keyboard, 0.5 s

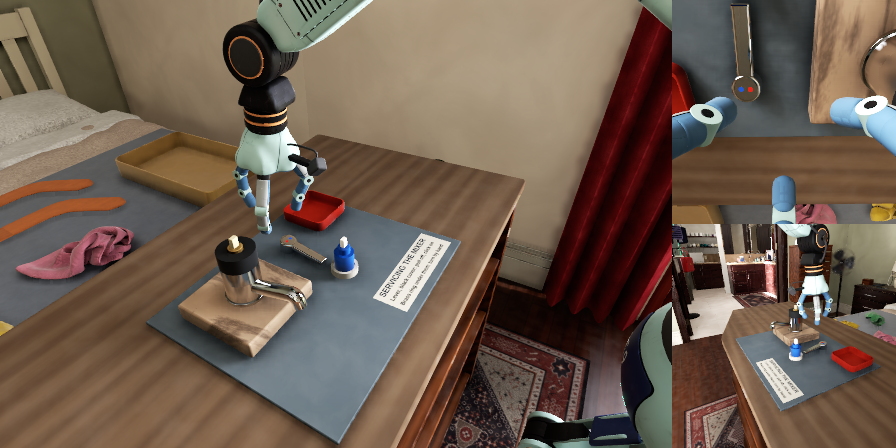R -123 363 554, -10 99 6, -89 -6 -46, 70, tips 0 -43 147, 37 21 147, -37 22 146. Base. Camera 487, -2 58 81, 100 4 0

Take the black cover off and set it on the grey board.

> a33 r43 s86 k2 l4
